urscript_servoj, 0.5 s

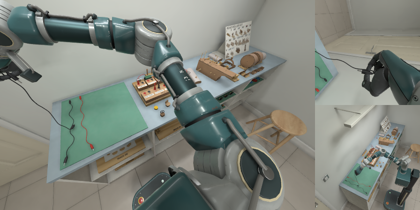R joints 105 12 -86 79 84 -47 -36, 639 179 1179, 70 5 -71, -8 100 -1, 1, tips 18 35 106, 19 56 108, 7 45 65, -10 43 57, -21 41 52. Torso joints 681. Base. Head -36 52. Camera 116 -45 1396, 50 -36 -79, -58 -81 0
servoj([1.8352, 0.2177, -1.4986, 1.3853, 1.4639, -0.8285, -0.6230])
rq_move(252)
set_thumb([0.018, 0.035, 0.106])
set_index([0.019, 0.056, 0.108])
set_middle([0.007, 0.045, 0.065])
set_ring([-0.010, 0.043, 0.057])
set_little([-0.021, 0.041, 0.052])
set_torso([0.681])
set_base([0.000, 0.000, 0.0000])
set_head([-0.6207, 0.9005])

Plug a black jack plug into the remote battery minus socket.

servoj([1.8350, 0.2148, -1.4989, 1.3844, 1.4619, -0.8281, -0.6206])
rq_move(255)
set_thumb([0.018, 0.039, 0.104])
set_index([0.019, 0.052, 0.106])
set_middle([0.007, 0.045, 0.064])
set_little([-0.022, 0.042, 0.052])
set_head([-0.6216, 0.9021])
